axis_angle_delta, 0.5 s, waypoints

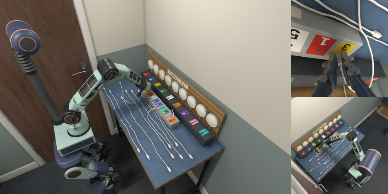R 646 186 73, 45 46 -76, -71 71 1, 11. Base. Camera 117 -855 1024, 32 67 -66, 89 -46 -4

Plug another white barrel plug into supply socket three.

gripper: 2.4
base: 0.0 0.0 0.0
